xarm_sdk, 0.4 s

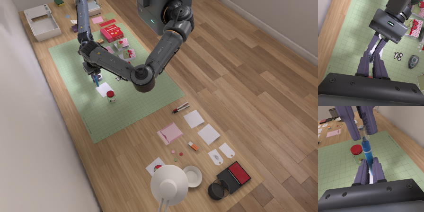R 473 -15 122, 17 89 -42, 98 -18 3, 14. L 473 1 201, 8 -44 -90, -98 -18 -1, 15. Base. Camera 579 879 1066, -30 -46 -84, -84 54 1
right.set_servo_cartesian([472.5, -15.2, 122.5, 175.3, -64.8, 84.1])
right.set_gripper_position(129)
left.set_servo_cartesian([473.4, 1.1, 201.1, -179.5, -26.4, -80.1])
left.set_gripper_position(134)
base.move(0.0, 0.0, 0.0)

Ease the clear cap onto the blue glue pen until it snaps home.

right.set_gripper_position(1)
left.set_servo_cartesian([473.4, 0.6, 194.2, -180.3, -26.4, -78.8])
left.set_gripper_position(0)
base.move(0.0, -0.2, 0.0)
